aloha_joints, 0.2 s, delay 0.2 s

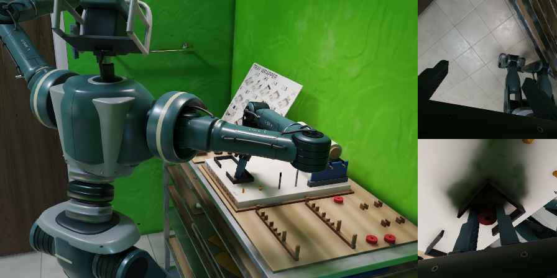R joints 81 82 -83 134 -83 82 128, 303 -270 56, -5 20 -98, -98 -22 0, 26. L joints 2 133 11 94 135 -97 10, 357 412 328, 0 0 -100, 0 -100 0, 110. Torso joints 356. Base. Camera -768 -771 640, 80 46 -37, 51 -86 3
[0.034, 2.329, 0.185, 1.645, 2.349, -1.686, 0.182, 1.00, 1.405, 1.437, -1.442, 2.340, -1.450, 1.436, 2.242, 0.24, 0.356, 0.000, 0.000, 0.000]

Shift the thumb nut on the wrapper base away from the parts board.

[0.034, 2.329, 0.185, 1.645, 2.349, -1.686, 0.182, 1.00, 1.400, 1.441, -1.443, 2.335, -1.447, 1.426, 2.232, 0.33, 0.356, 0.000, 0.000, 0.000]
